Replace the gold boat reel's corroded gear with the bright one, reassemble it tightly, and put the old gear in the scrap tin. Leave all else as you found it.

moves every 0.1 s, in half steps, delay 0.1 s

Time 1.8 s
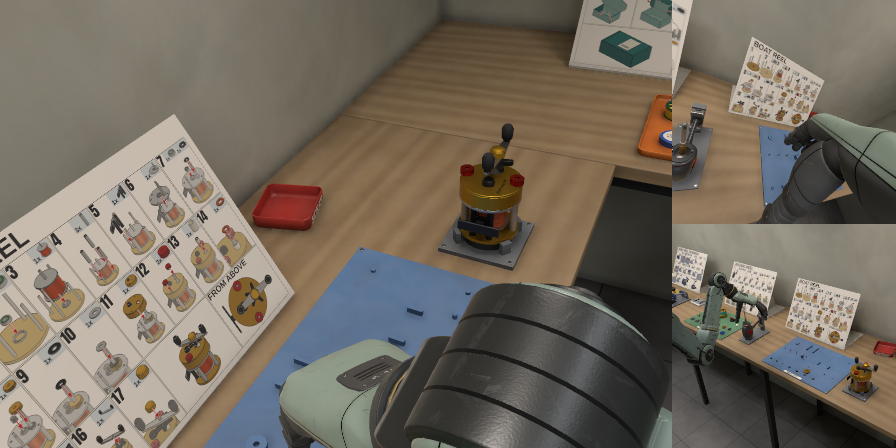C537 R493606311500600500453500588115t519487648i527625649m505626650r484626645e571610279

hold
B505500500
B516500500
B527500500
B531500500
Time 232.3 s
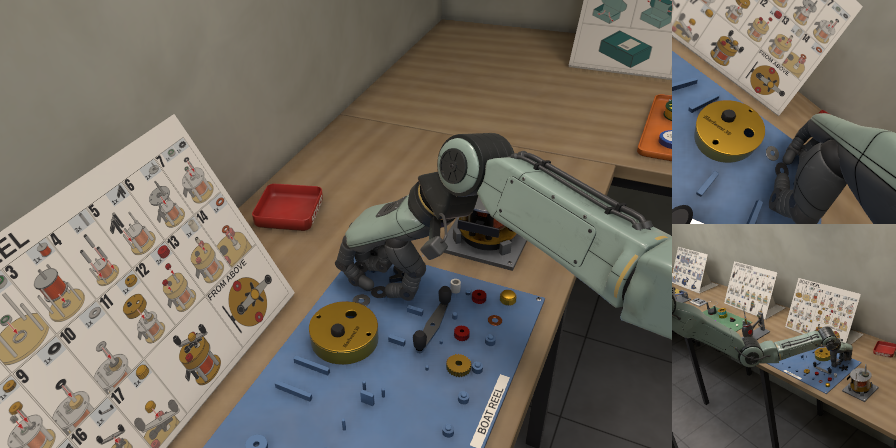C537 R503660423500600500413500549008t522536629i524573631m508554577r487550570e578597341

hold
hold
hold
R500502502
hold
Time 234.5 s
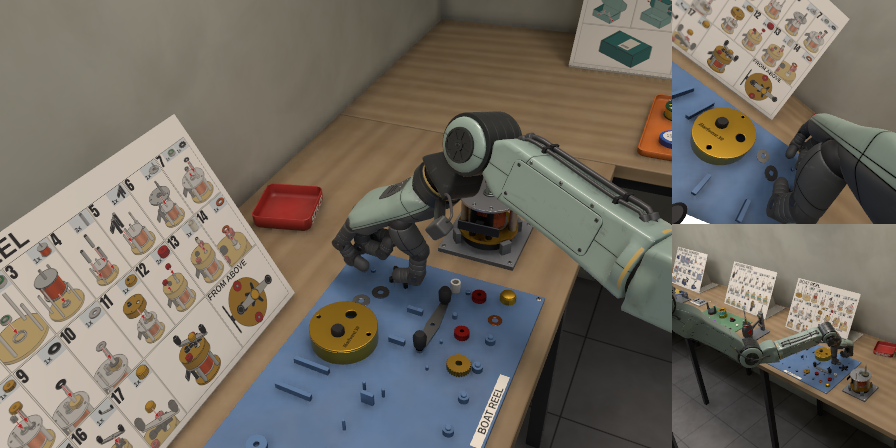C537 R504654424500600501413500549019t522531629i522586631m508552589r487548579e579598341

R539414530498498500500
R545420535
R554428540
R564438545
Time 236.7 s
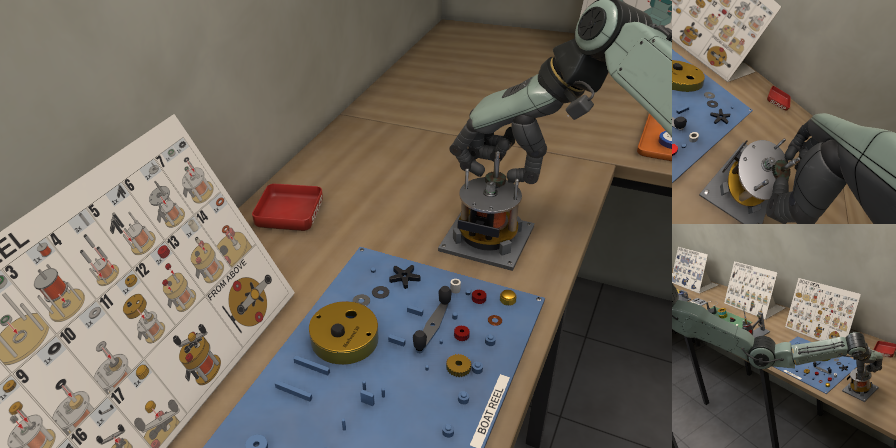C537 R549637457500600500412500547017t522531629i523583631m508552589r487548579e598583363

hold
Rt500501500i501496500
Rt500505500i501493500
Rt500508500i501490500
Rt500510500i501495500
Rt500501500i500499499
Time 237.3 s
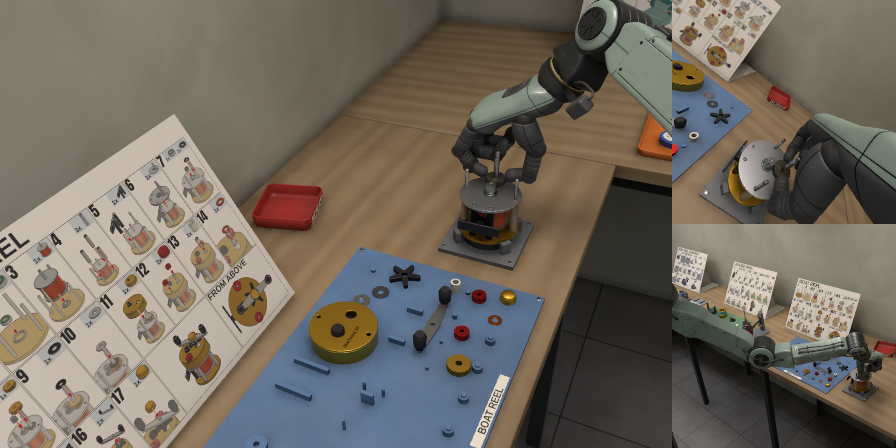C537 R549637457500600500412500547011t522534629i523577631m508552589r487548579e598583363

Rt500499498i500497498m500500499r500500499
R498502500t501500497i501494497m500500496r500500496
Ri501495498
Rt501504498i501495498m500500496r500500496
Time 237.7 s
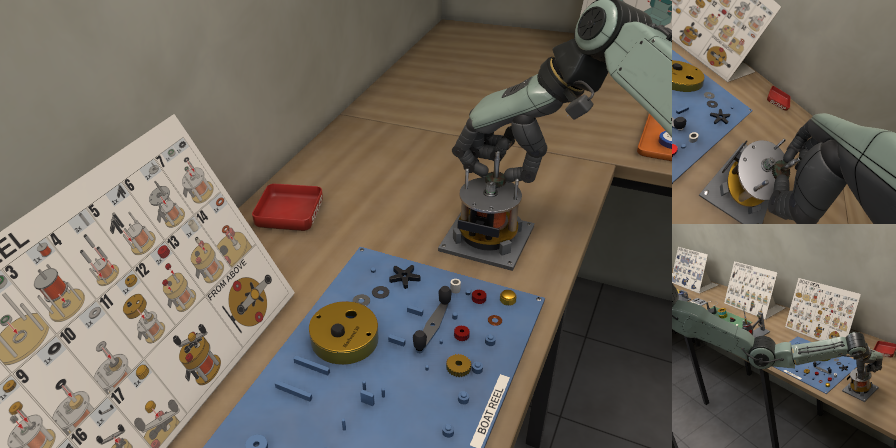C537 R548637457500600500412500547011t522534629i523576631m508552588r487548579e597583363

Rm500500496r500500497
Ri501494498m500500496r500500497
Rm500500496r500501497
hold
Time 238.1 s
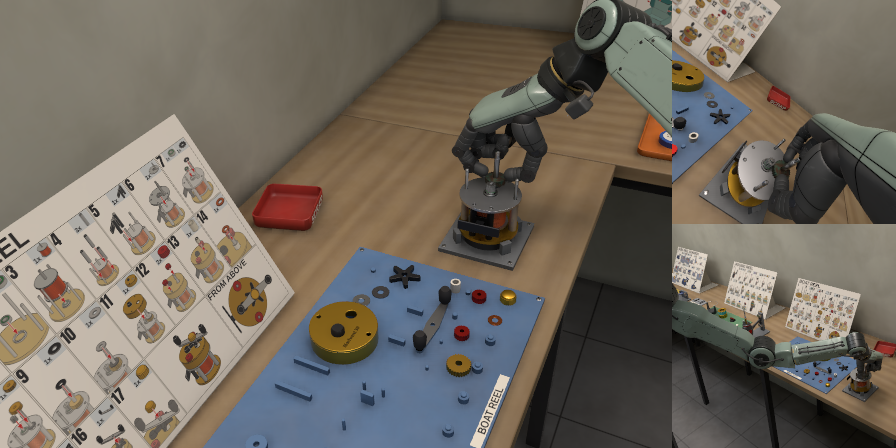C537 R548637457500600500412500547011t523534629i524576631m508552582r487549573e597583363

R500488498m500500496r500501497
R500468498
R500450500m500501497r500501497
R500444500
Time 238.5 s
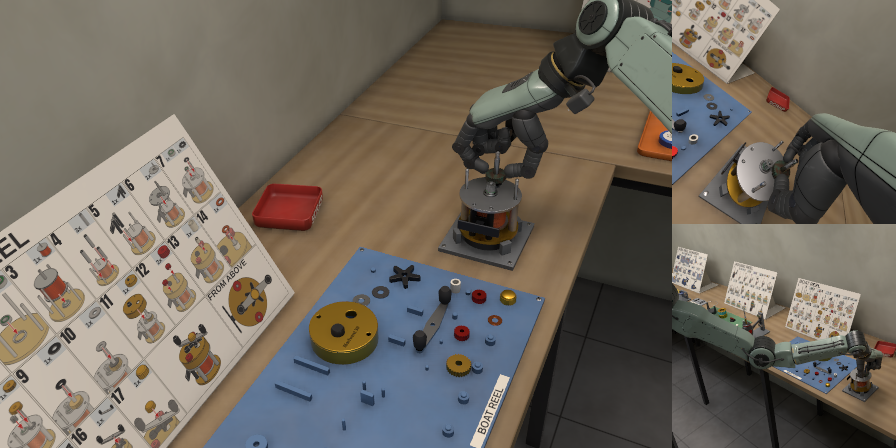C537 R548634457500600500412500547010t523535629i524576631m508552578r487550570e598583363

R500444500
R500444500m500501499r500501499
R490452483
R473468451
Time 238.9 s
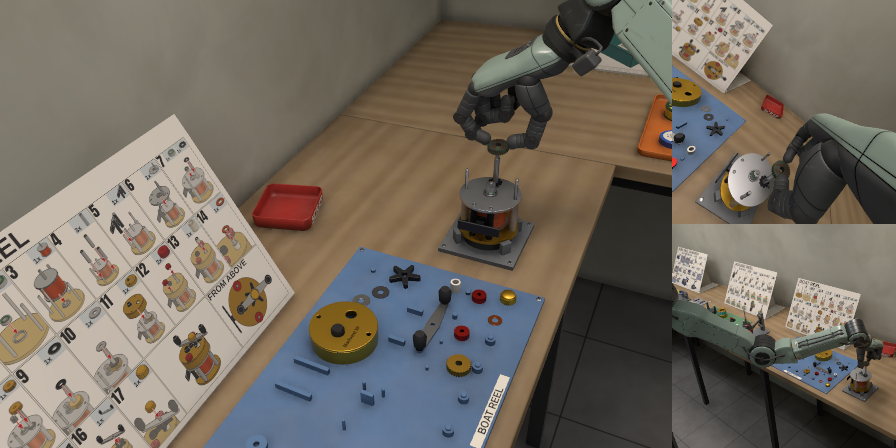C537 R548622457500600500412500547011t523535629i524576631m508554576r487551568e597581364

R458486425
R451496412
R447500408
R448502406
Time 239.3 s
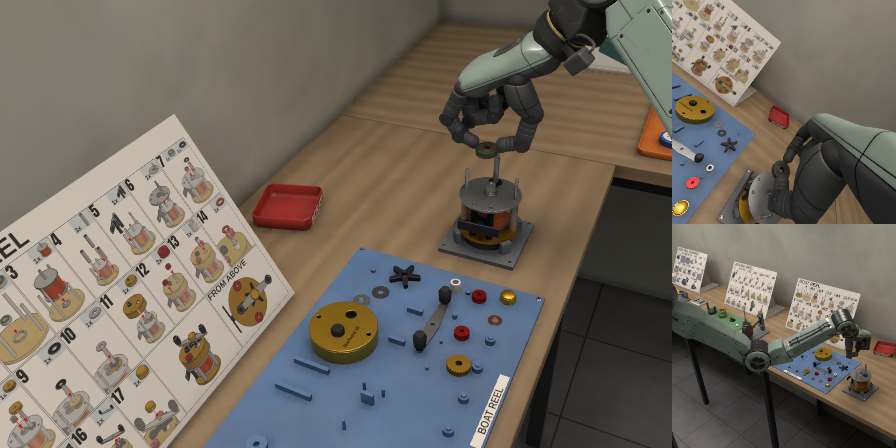C537 R540617442500600501412499547011t523535629i524576631m508554575r487551567e594591355

R450502406
R450502406498502500500
R447502408
R447502408
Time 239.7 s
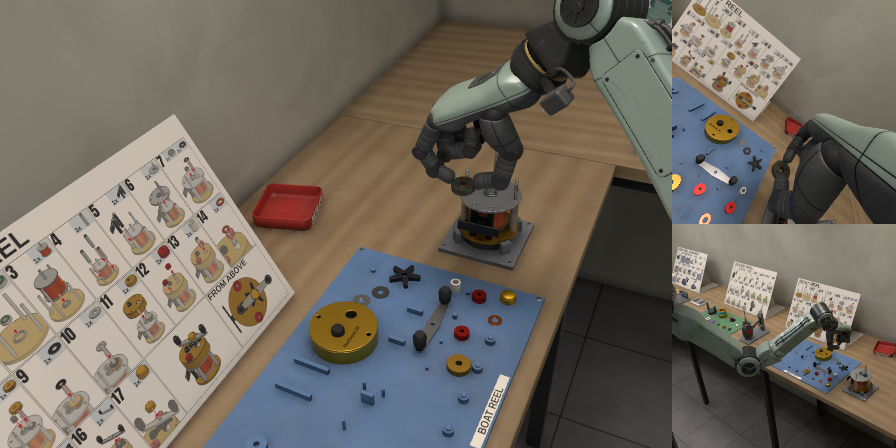C537 R531617424500600501412499548011t523535629i524576631m508554575r487551567e590601342

R447504408
R449512408t499503499
R453530415
R460554425
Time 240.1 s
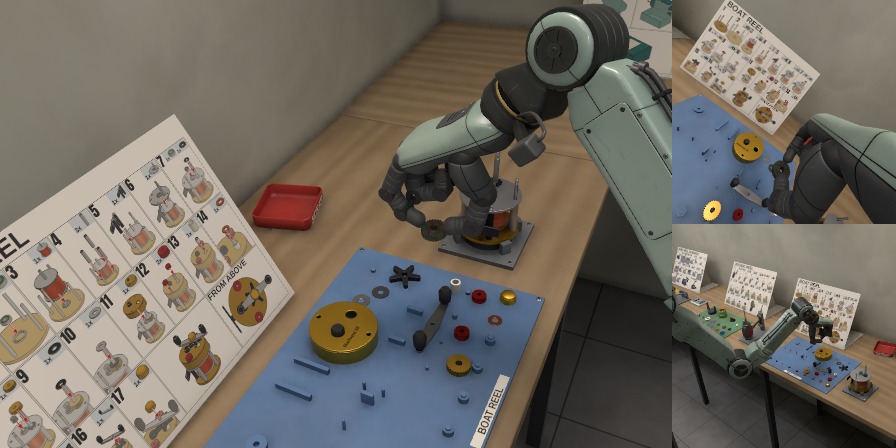C537 R518618401500600501412499548011t523535629i524576631m508554575r487551567e586608329

R466574438
R473586451
R478592461
R482592466
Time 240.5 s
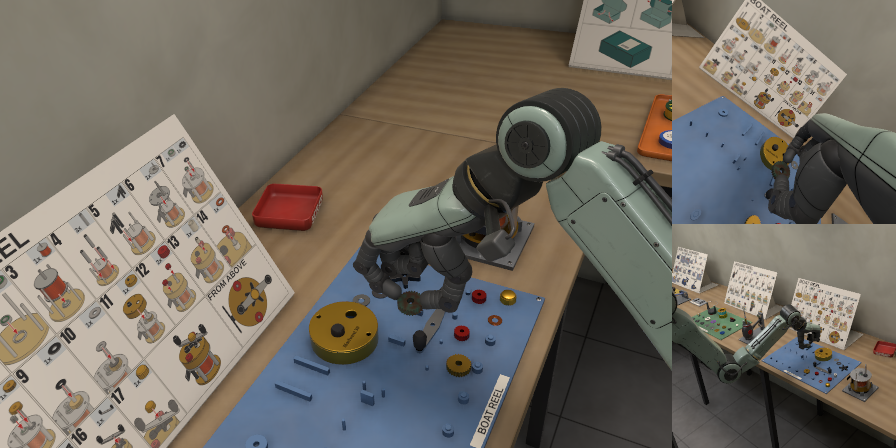C537 R510634386500600500412500548011t522534629i524576631m508554575r487551567e588614317

R485584472
R492570483
R497556492
R500542498
